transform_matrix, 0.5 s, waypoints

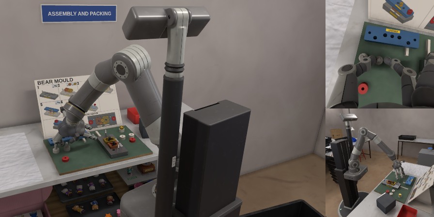R 647 112 58, 55 -9 -83, -8 -100 6, 21, tips 0 -23 175, 30 125 157, 0 21 178, -30 124 157. Base. Camera -639 730 812, 67 -63 -38, -66 -75 6
matrix: 0.830 -0.079 0.552 0.647 -0.033 -0.995 -0.093 0.112 0.556 0.059 -0.829 0.058; gripper: 0.021; thumb: 0.000 -0.023 0.175; index: 0.030 0.125 0.157; middle: 0.000 0.021 0.178; ring: -0.030 0.124 0.157
base: 0.000 0.000 0.000

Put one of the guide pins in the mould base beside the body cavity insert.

matrix: 0.830 -0.079 0.552 0.647 -0.033 -0.995 -0.093 0.112 0.557 0.059 -0.828 0.055; gripper: 0.006; thumb: 0.000 -0.017 0.175; index: 0.030 0.124 0.157; middle: 0.000 0.012 0.178; ring: -0.030 0.125 0.157
